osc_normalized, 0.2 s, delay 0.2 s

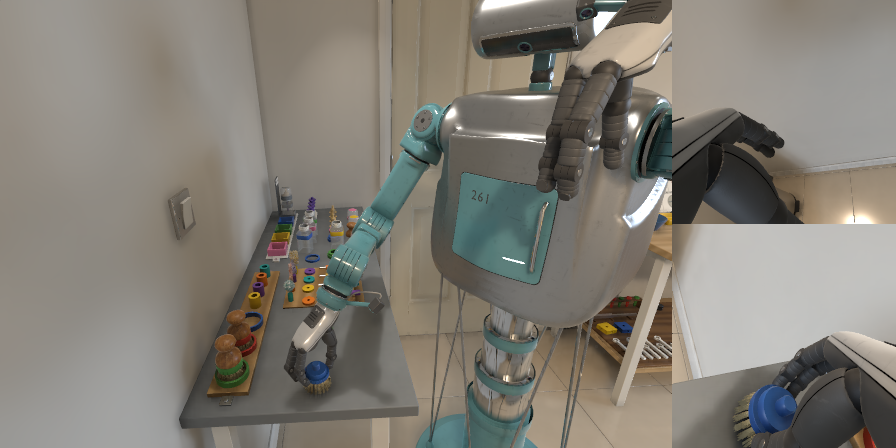R 500 -125 42, 0 1 -100, 100 2 0, 44, tips 15 16 124, 24 75 125, 6 75 125. L 396 231 491, 0 0 -100, -100 0 0, 96, tips 15 12 123, 21 -106 124, 4 -106 125. Base. Camera 751 355 570, -52 -77 -37, -82 57 -5

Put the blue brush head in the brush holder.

[-0.027, -0.225, 0.127, 0.000, 0.000, 0.000, 0.39, 0.000, 0.000, 0.000, 0.000, 0.000, 0.000, 0.000, 0.000, 0.000, 0.000, 0.000, 0.000, 0.000, 0.000, 0.000, -1.00, 0.000, 0.000, 0.000, 0.000, 0.000, 0.000, 0.000, 0.000, 0.000, 0.000, 0.000, 0.000]
